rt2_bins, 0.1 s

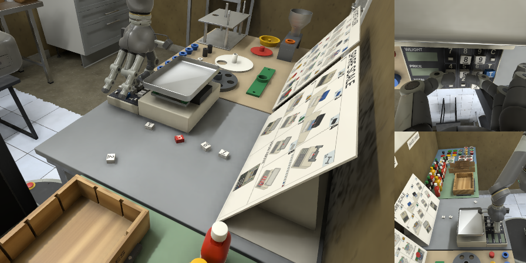R 341 398 52, 1 -10 -99, 6 -99 10, 20, tips 0 -22 157, 30 123 159, 0 21 160, -30 122 160. Camera 847 -178 470, -35 69 -63, 86 50 7

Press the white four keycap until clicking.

0 128 128 124 128 128 128 221 128 128 128 128 128 128 128 128 128 128 128 128
